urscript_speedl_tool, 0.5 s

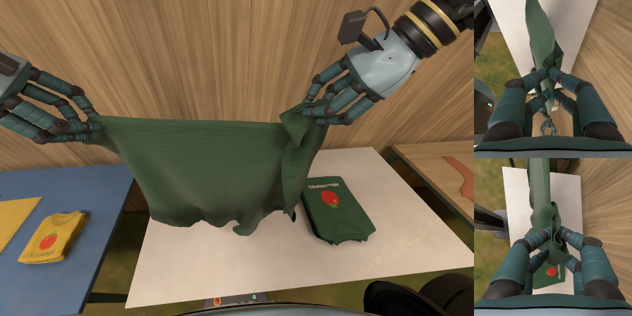R 148 166 263, -45 87 21, -3 -25 97, 0, tips 19 -1 131, 19 11 132, -19 8 132, -19 -8 132. L -261 166 225, 40 87 28, -14 -25 96, 0, tips 19 0 129, 19 -12 133, -19 -7 132, -19 4 131. Base. Head -5 48. Camera 837, 0 74 67, 100 0 0

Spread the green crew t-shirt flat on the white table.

speedl(in_tool([-0.004, 0.002, 0.000, 0.00, 0.00, 0.00]), a=5) # right
rq_move(254) # right
set_thumb([0.000, 0.000, 0.000]) # right
set_index([0.000, 0.000, 0.000]) # right
set_middle([0.000, 0.000, 0.000]) # right
set_ring([0.000, 0.000, 0.000]) # right
speedl(in_tool([-0.003, 0.002, 0.002, 0.00, 0.00, 0.00]), a=5) # left
rq_move(255) # left
set_thumb([0.000, 0.000, 0.000]) # left
set_index([0.000, 0.000, 0.000]) # left
set_middle([0.000, 0.000, 0.000]) # left
set_ring([0.000, 0.000, 0.000]) # left
set_base([-0.101, 0.033, 0.000])
set_head([0.00, 0.00])
